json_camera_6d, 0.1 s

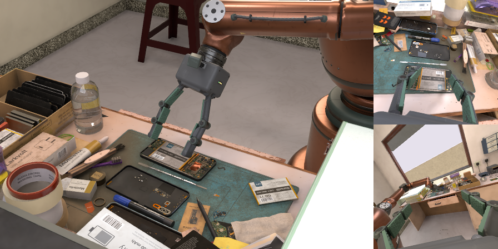R 78 -615 1499, -18 62 -77, -97 2 24, 138. L -32 33 1028, -43 90 2, -74 -37 56, 87. Camera 1419, -1 -82 -57
{"right": {"position": [0.078, -0.615, 1.499], "rotation": [-0.168, -0.787, -0.593, -0.970, 0.024, 0.243], "gripper": 0.138}, "left": {"position": [-0.032, 0.033, 1.028], "rotation": [-0.515, -0.225, -0.827, -0.740, -0.371, 0.561], "gripper": 0.087}}

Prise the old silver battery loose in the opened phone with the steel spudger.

{"right": {"position": [0.078, -0.615, 1.500], "rotation": [-0.168, -0.787, -0.593, -0.970, 0.024, 0.244], "gripper": 0.138}, "left": {"position": [-0.034, 0.032, 1.015], "rotation": [-0.673, -0.301, -0.675, -0.511, -0.471, 0.719], "gripper": 0.047}}
